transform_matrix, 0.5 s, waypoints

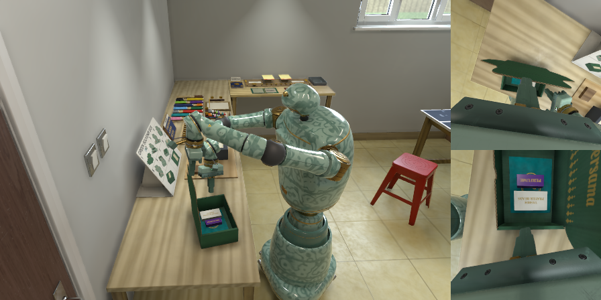R 530 -27 110, 9 29 -95, 97 20 15, 0. L 637 115 326, 13 0 -99, -2 -100 0, 0. Base. Camera 780 1081 990, -24 -83 -50, -96 28 0
right matrix: -0.230 0.969 0.090 0.530 0.938 0.196 0.285 -0.027 0.259 0.150 -0.954 0.110; gripper: 0.000
left matrix: 0.992 -0.020 0.127 0.637 -0.020 -1.000 -0.002 0.115 0.127 -0.001 -0.992 0.326; gripper: 0.000
base: 0.000 0.000 0.000

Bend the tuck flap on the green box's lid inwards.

right matrix: -0.229 0.969 0.090 0.528 0.939 0.195 0.285 -0.025 0.258 0.150 -0.954 0.098
left matrix: 0.991 -0.021 0.136 0.641 -0.021 -1.000 -0.002 0.118 0.136 -0.001 -0.991 0.316
